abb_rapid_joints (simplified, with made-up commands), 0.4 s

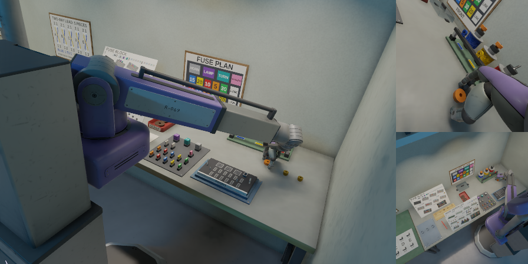R joints 47 74 198 39 -70 -91, 584 -401 16, 0 0 -100, 85 53 0, 50, tips 15 15 122, 24 80 123, 6 80 123, -9 32 78, -18 33 70. Torso joints 689. Base. Camera -396 -541 656, 77 40 -49, 50 -86 10
MoveAbsJ [46.5,73.6,197.5,38.8,-69.9,-90.8], v10, fine, tool0;
g_MoveTo 50.2;
Set_thumb [15.4,14.8,121.8];
Set_index [23.6,79.8,123.1];
Set_middle [6.5,80.1,122.5];
Set_ring [-8.9,31.7,78.1];
Set_little [-18.5,32.5,70.2];
Set_torso [688.5];
Set_base [0.0,0.0,0.0];

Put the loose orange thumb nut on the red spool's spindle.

g_MoveTo 40.5;
Set_thumb [15.4,18.8,121.8];
Set_index [23.6,72.6,123.1];
Set_middle [6.5,73.8,122.5];
Set_ring [-8.9,31.3,77.5];
Set_little [-18.1,32.9,70.8];
Set_base [-0.1,0.1,0.0];
